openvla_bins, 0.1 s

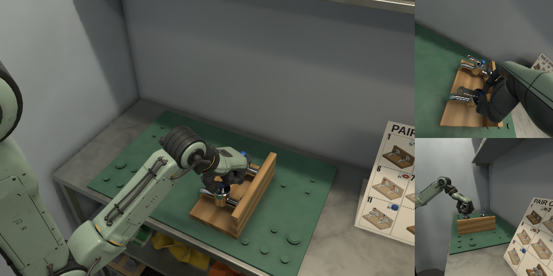R 42 126 934, 3 75 66, 76 -45 47, 1, tips 23 41 129, 25 69 131, 8 54 75, -14 51 67. Base. Camera 841, -3 -75 -66

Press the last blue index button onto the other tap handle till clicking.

128 127 127 128 128 128 0 128 128 128 128 128 128 128 128 128 128 128 128 128 128 128
